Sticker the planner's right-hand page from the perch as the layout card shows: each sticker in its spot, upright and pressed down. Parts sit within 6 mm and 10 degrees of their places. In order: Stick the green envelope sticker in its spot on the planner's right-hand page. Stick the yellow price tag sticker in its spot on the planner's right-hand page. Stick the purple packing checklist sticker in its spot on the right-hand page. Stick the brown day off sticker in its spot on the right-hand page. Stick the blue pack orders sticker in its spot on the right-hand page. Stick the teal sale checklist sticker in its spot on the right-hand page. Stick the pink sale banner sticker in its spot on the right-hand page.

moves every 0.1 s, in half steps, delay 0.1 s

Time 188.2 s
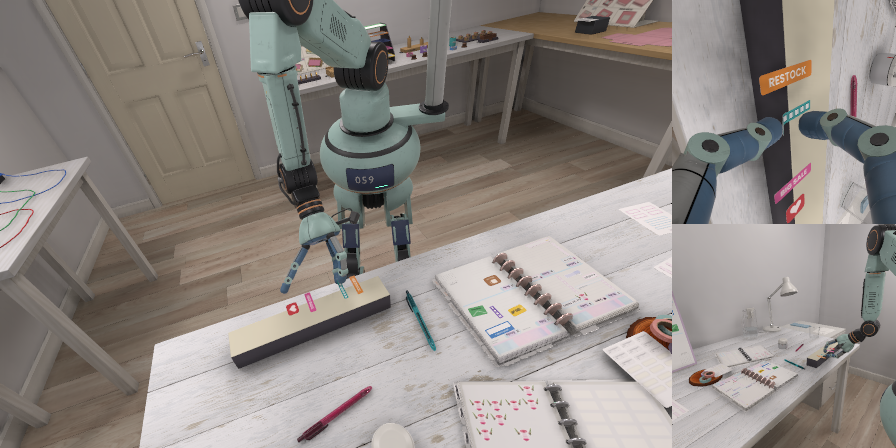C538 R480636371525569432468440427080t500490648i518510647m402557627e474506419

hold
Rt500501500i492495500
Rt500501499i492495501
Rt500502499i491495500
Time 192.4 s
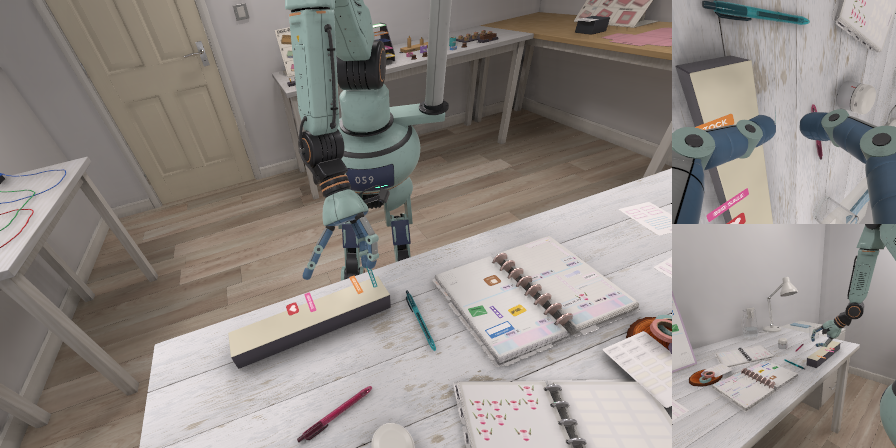C538 R500618363523576439471445421083t500485647i518511646m402557627e492489427

R618492483515496505500
R618496483515494505500
R618498483515496505500
R621500482513498505500
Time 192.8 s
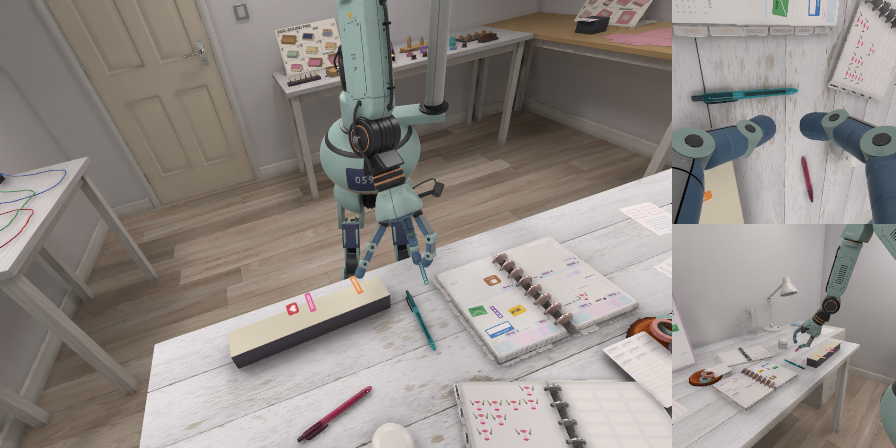C538 R526617360521583449476454415083t500485647i518511646m402557627e509486428

R619502481513498505500
R616508483513500505500
R612516484513502505500
R605528486513504505500
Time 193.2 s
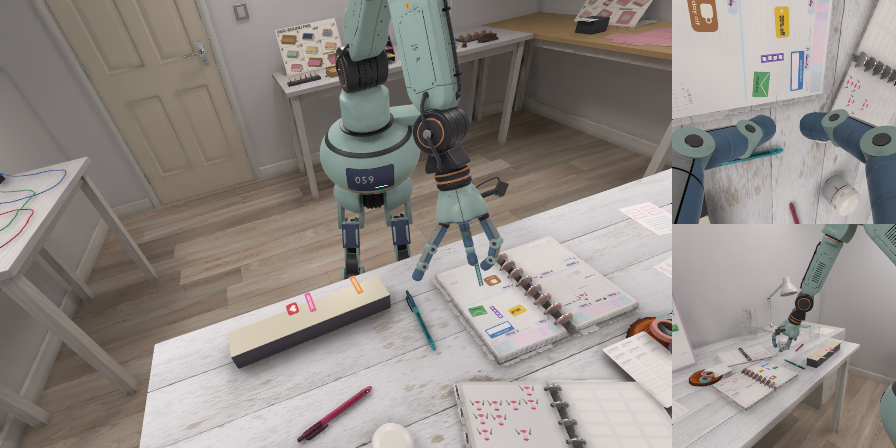C538 R552618356518589457477462410083t500485647i518511646m402557627e523489427

R595540486515506505500
R580546489515508505500
R555542492511508505500
R534532495507506504500
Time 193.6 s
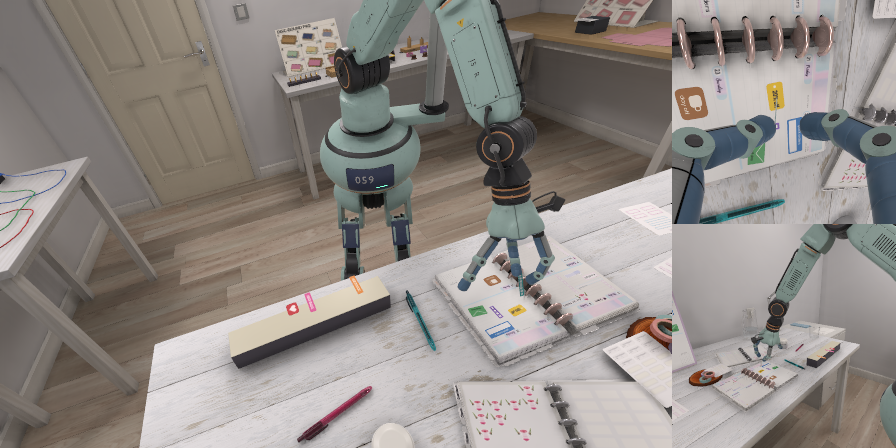C538 R571627353511594467474471408083t500485647i518511646m402557627e536498421

R517516498504502501500
R504504499
hold
hold
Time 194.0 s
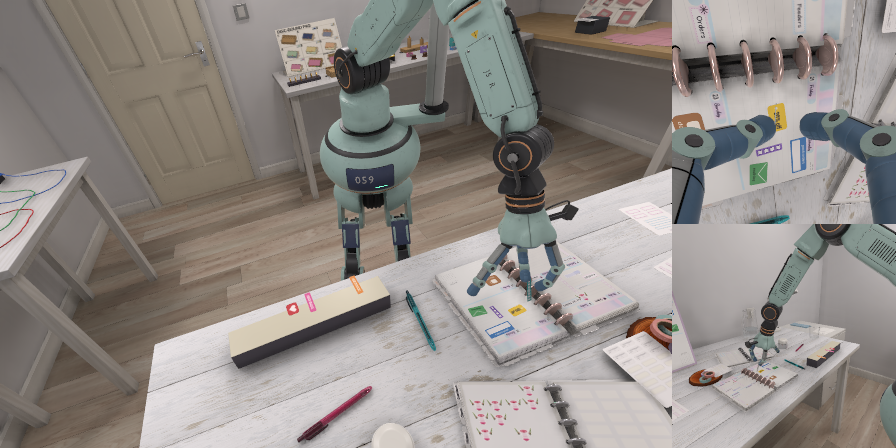C538 R574630353510595469472473408083t500485647i518511646m402557627e540503419

R500502500
R500508502
R497514505498502500500
R496518507
R498518510
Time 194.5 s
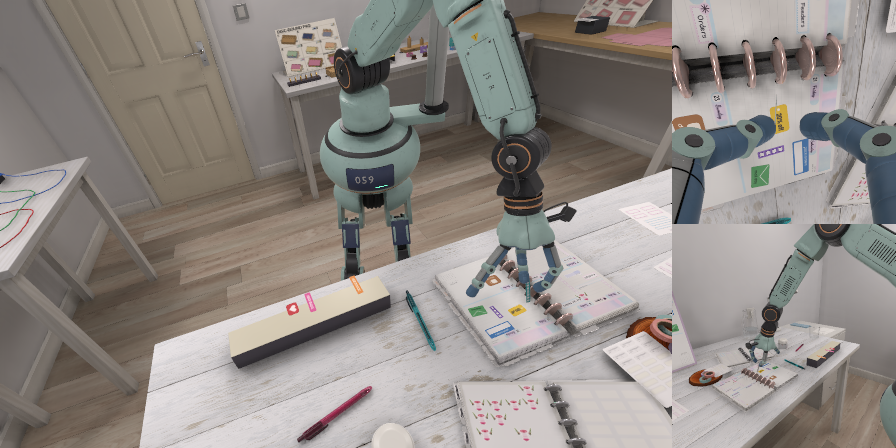C538 R574632353510594469472473408083t500485647i518511646m402557627e540504419

R498516510
R498514510
hold
R500502502
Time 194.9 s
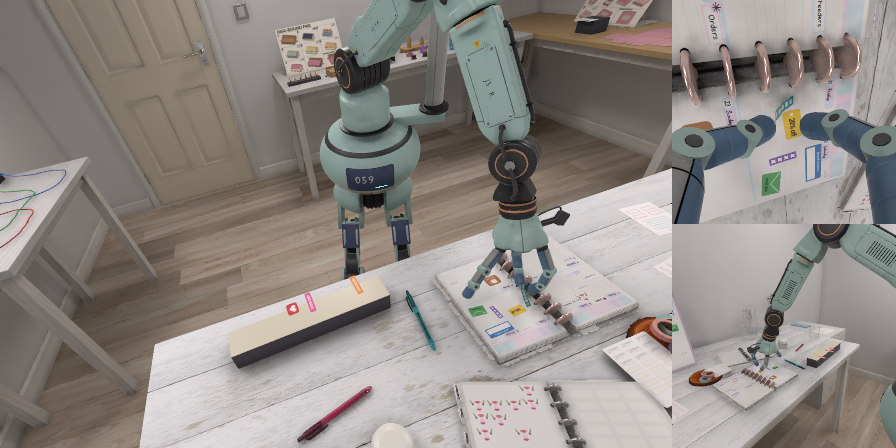C538 R573636355510594468472472408083t500485647i518511646m402557627e541505418

hold
hold
R503506497500498500500
R505512495500496500500
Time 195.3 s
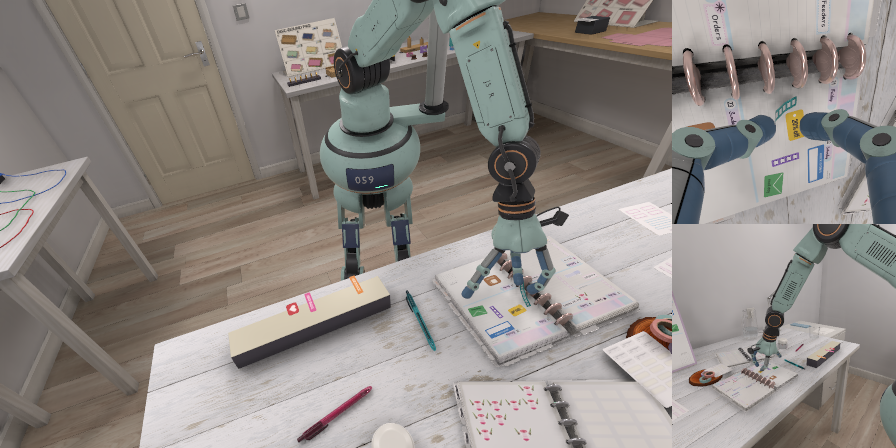C538 R573636356510594469472472408083t500485647i518511646m402557627e541505418

R502512498
R500508500
R500504500
R500502500
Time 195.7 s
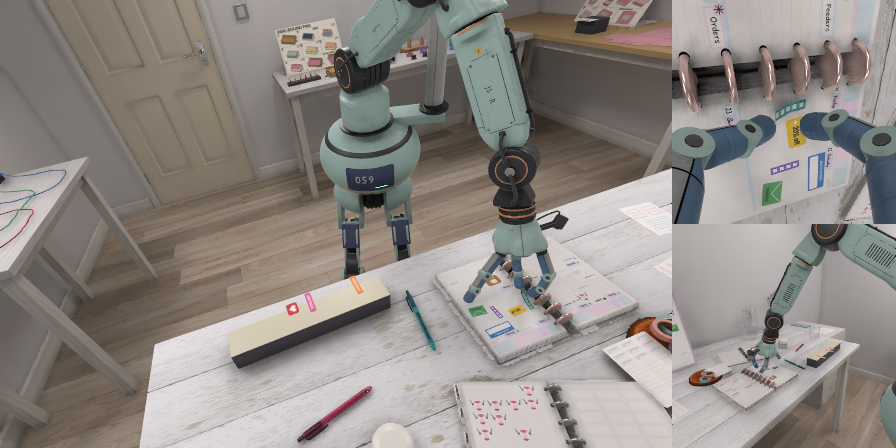C538 R574638355510594469473472408083t500485647i518511646m402557627e542507417

R500500500500498500500
hold
hold
R500504502
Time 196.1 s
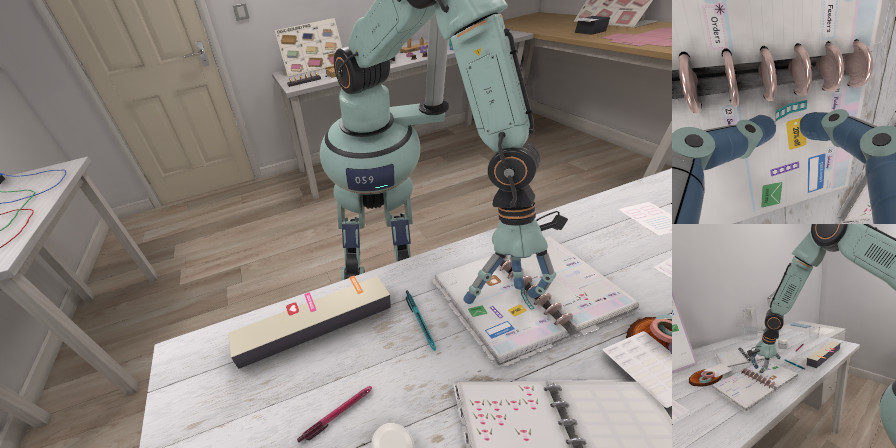C538 R574638355511594469474472407083t500485647i518511646m402557627e541507417

R500506502
R500506502
R500504502
hold
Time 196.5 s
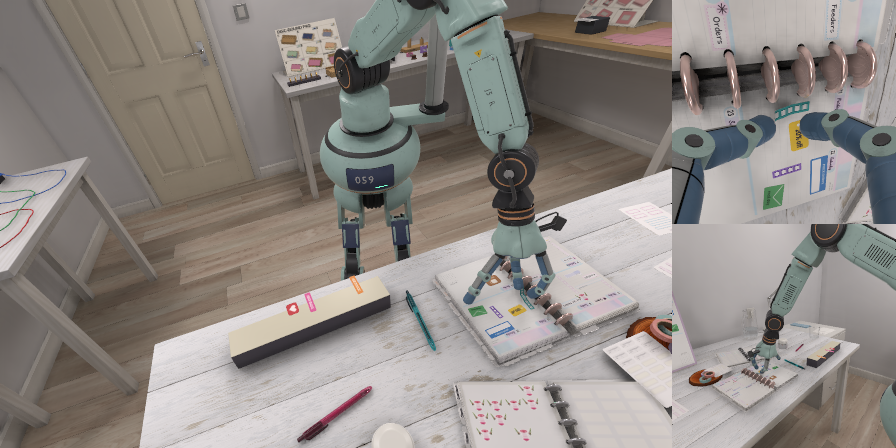C538 R574639356511594469474472407083t500485647i518511646m402557627e542508417

R500502500
hold
hold
hold
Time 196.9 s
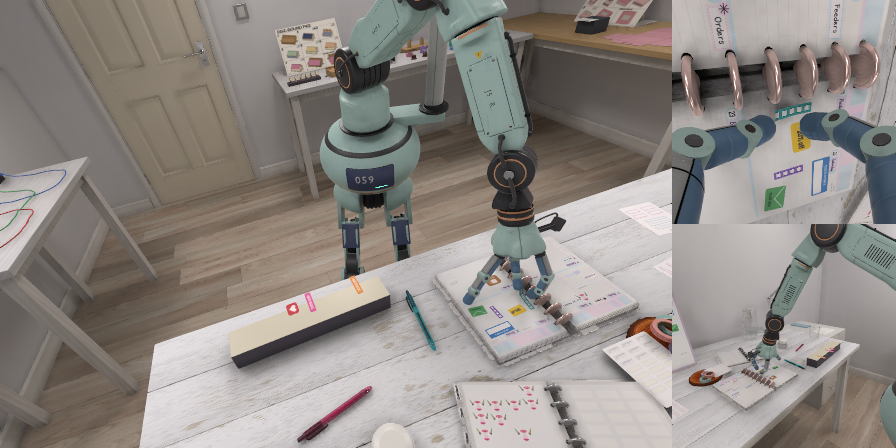C538 R574640356511594469474472407083t500485647i518511646m402557627e542508416

R500500498505500507500
R502500498509500516500
R505500497514500521500
R505500497519500525500
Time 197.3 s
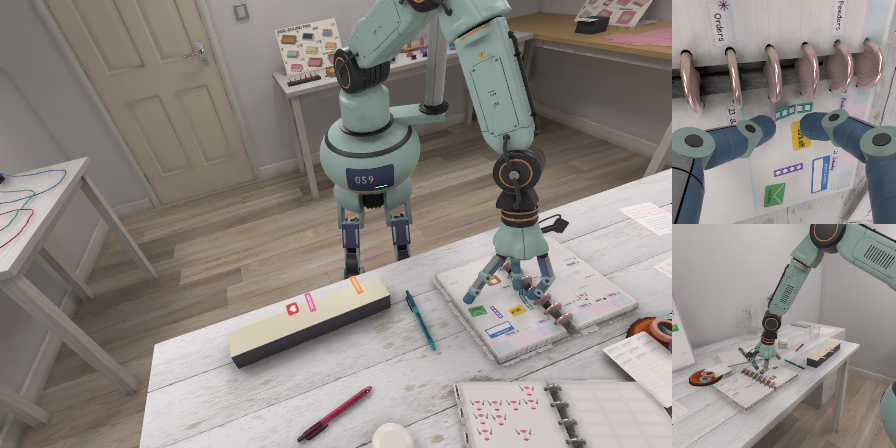C538 R574640356505596472476474407083t500485647i518511646m402557627e543509416

R503502497526500522500
R505502495529500517500
R505502495530502511500
R503502497532502505500
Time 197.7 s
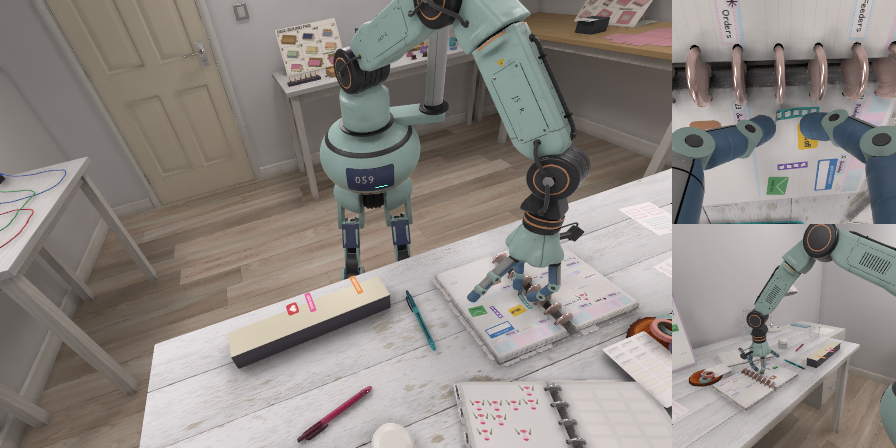C538 R574640355490599489479488403083t500485647i518511646m402557627e547517414

R501502496533500499500
R501502496533500497500
R501506496526500495500
R500510500515500495500t500501500
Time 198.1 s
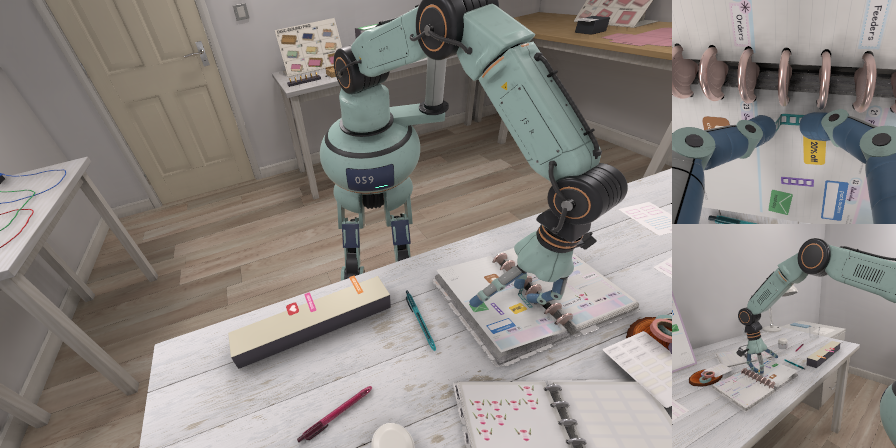C538 R574640355489598514478511403083t500485647i518511646m402557627e547528409

R500512502507500497500t500502500
R500514502
R500510502i502499501
Rt500501500i504498501
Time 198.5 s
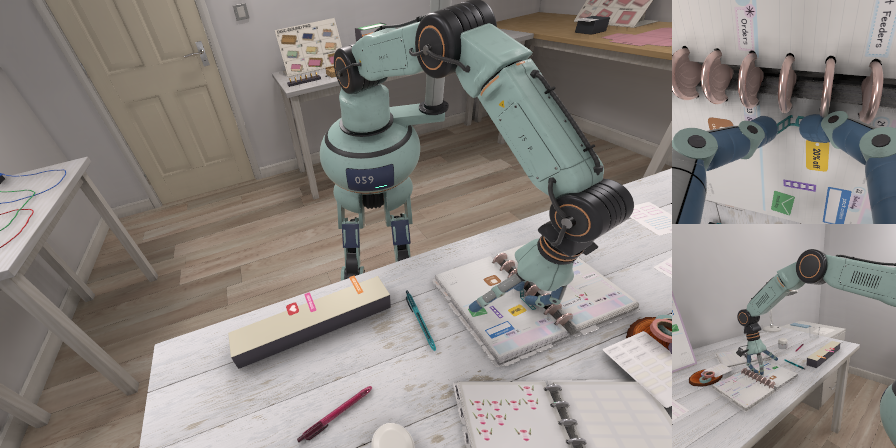C538 R574643356491597521479519404082t500486646i516511646m402557627e547533407

Ri506498502
Ri508497502
Ri510497503
R500500500500496500500i511498503
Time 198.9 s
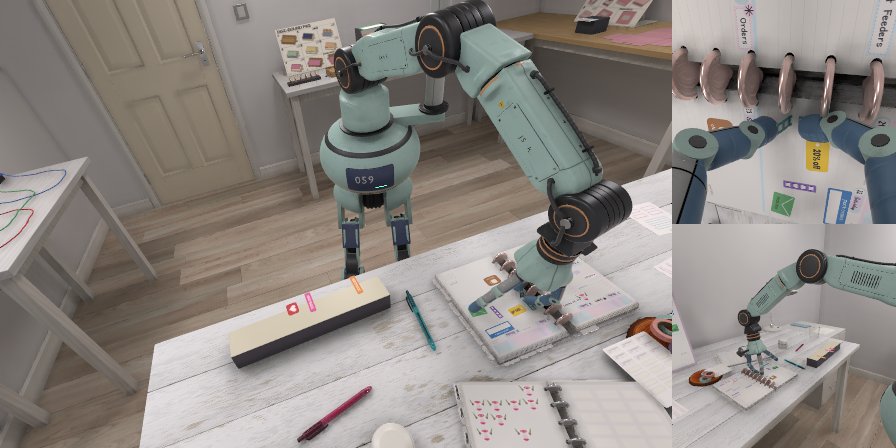C538 R574643355491597521479518404081t500486647i516511646m402557627e547533407

R500496500500492500500i513498504
R501496496500482500500t500502500i513500504
R502498492500472500500i509504502
R502502492500470500500t500502500i503507500
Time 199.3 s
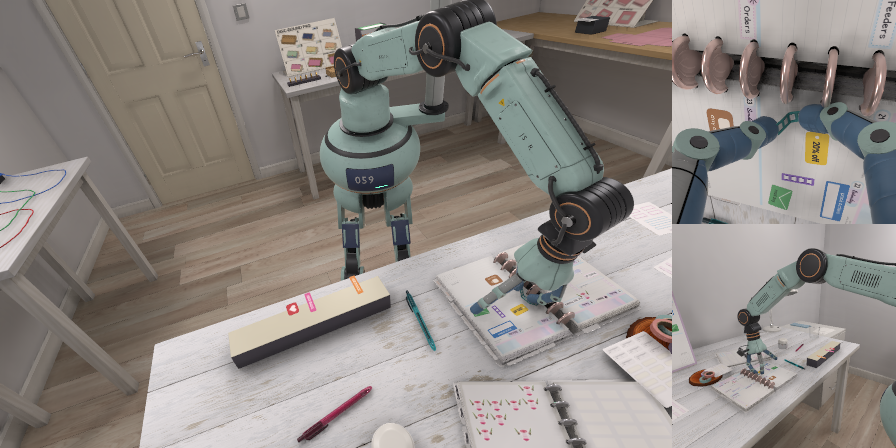C538 R574642355490597520485518403084t500487647i523508648m402557627e547533407

R502504492500474500500i497509498
R501508494500484500500i492509497
R499512496500492502500i489505496
Ri489499497
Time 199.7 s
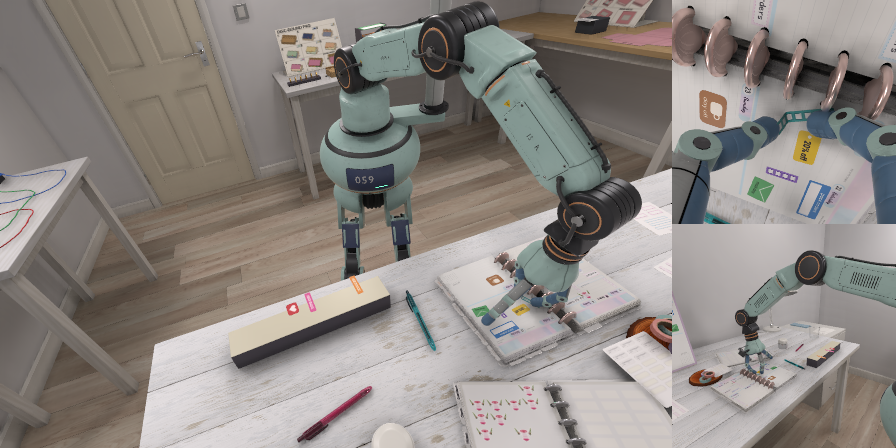C538 R575642354487597518503519402084t500487647i520516646m402557627e548535407

Ri496493500
Ri502488502
Ri507487503
Rt500498500i512489504
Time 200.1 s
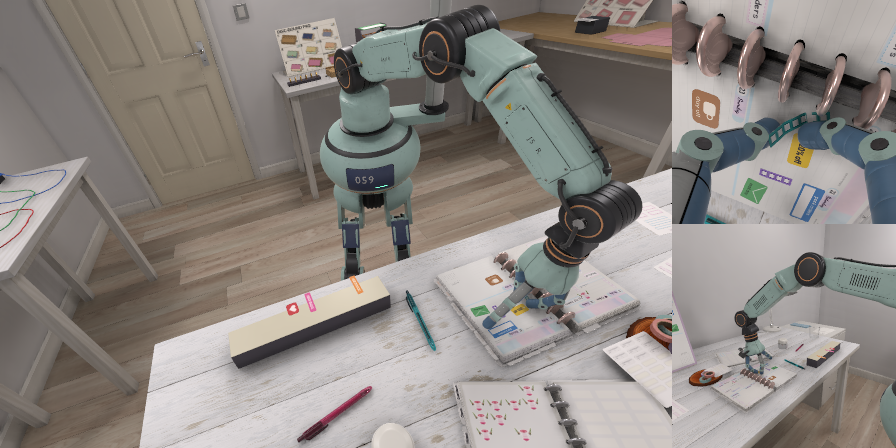C538 R574643353486597518504518402078t500489647i512512644m402557627e548536407

Rt500488499i516495504
Rt500488499i519503504
Rt500485500i513511504
Rt500488501i506520502
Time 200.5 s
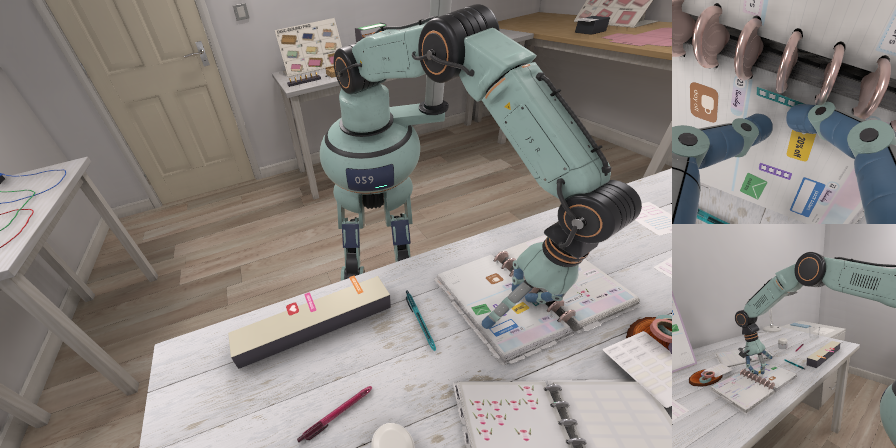C538 R574643353486597518504518402086t500480646i520500646m402557627e548535407

Ri505520502
Ri505520501
Ri504520502
Ri503518503
